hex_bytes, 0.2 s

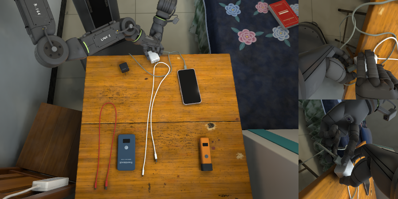R 19 881 526, 16 89 -42, 93 0 36, 35, tips 9 11 104, 18 59 105, 5 60 104, -9 36 47, -19 35 42. L -1 883 560, -55 12 -83, -15 -99 -5, 21, tips 13 -23 104, 20 -56 105, 5 -56 105, -8 -35 52, -18 -33 47. Base. Camera 1551, 0 94 34, 100 0 0

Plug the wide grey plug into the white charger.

800800800800800800BF87ED80180C800800800800800800800800800800800800800800800800800800BCA7F48047FB800800800800800800800800800800800800800800800
